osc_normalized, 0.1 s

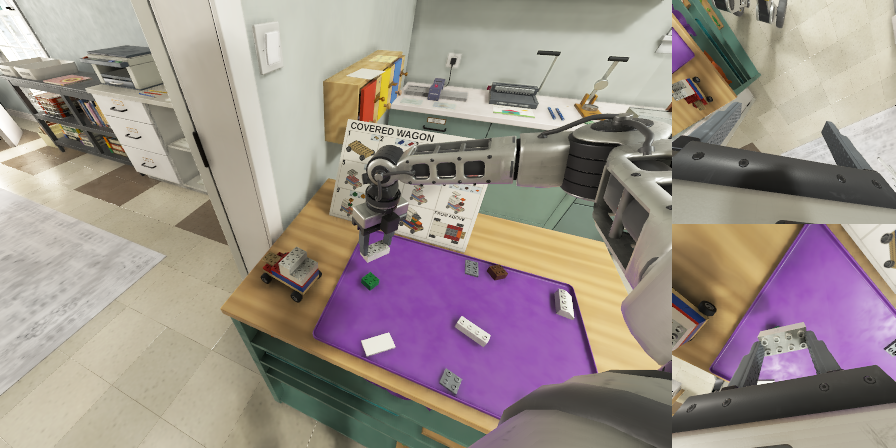R 467 -292 110, 0 -1 -100, 8 -100 1, 56. L 359 291 422, 0 0 -100, 0 100 0, 110. Base. Head -24 42. Camera 116 -34 559, 68 -30 -67, -41 -91 0

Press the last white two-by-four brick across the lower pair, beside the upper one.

[0.019, 0.139, 0.039, 0.015, 0.008, 0.104, 0.16, 0.000, 0.000, 0.000, 0.000, 0.000, 0.000, -1.00, 0.000, 0.000, 0.000, 0.000, 0.000]
